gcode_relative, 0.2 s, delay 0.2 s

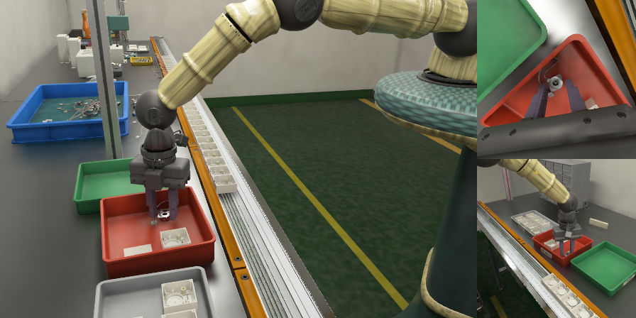R 517 440 26, 1 0 -100, -93 -36 -1, 33. Camera 35 962 476, 45 -78 -42, -86 -51 2

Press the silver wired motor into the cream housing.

G91 G1 X0.1 Y0.6 Z0.8 A0.0 B0.0 C0.0 S25.1
